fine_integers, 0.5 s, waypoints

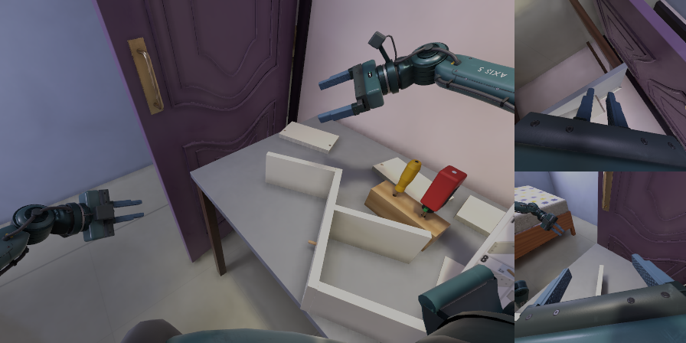R 551 -384 319, 55 69 -48, 83 -50 24, 110. L 606 114 75, 37 -76 -54, 77 -7 63, 23. Base. Head -22 42. Camera 107 -31 578, 69 -28 -67, -37 -93 0
55130,-38369,31897,-20530,-13568,-13904,10989,60602,11398,7469,17852,11942,-1609,2307,0,0,0,-3823,7330

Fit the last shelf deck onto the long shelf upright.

46102,-49006,28313,-24557,-6840,-10439,10989,60593,11394,7436,17856,11949,-1602,2307,3,2,-2,-3821,7325
